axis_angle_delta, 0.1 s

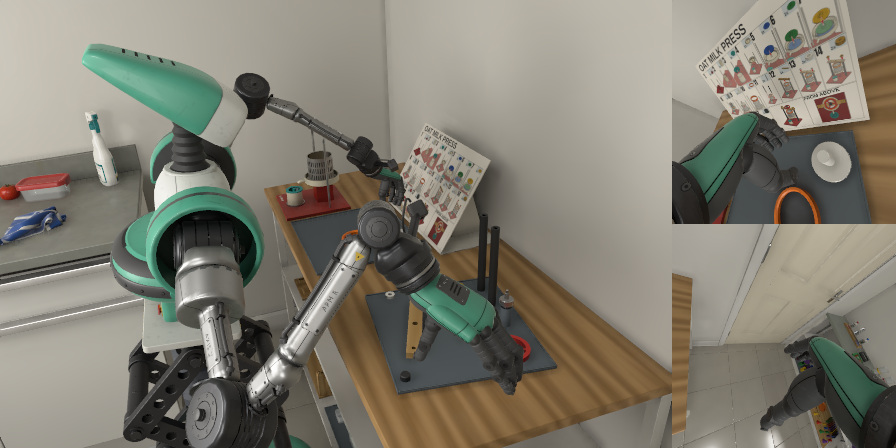R 334 -561 326, -1 0 -100, 77 -64 0, 96, tips 15 -12 123, 21 106 124, 4 106 125, -13 107 122, -28 104 102. L 574 336 129, 0 0 -100, -88 -48 0, 40, tips 15 -19 124, 21 -74 125, 4 -74 125, -12 -75 122, -28 -77 109. Base. Camera 58 -1062 816, 21 87 -44, 96 -28 -8

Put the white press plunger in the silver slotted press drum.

right position: 0.0 0.0 0.0
left position: 1.0 -3.2 -2.3; rotation: -0.46 -0.52 0.71 0.7; gripper: 4.0; thumb: 0.0 0.1 0.0; index: 0.0 0.0 0.0; middle: 0.0 0.0 0.0; ring: 0.0 0.0 0.0; little: 0.0 0.0 0.0
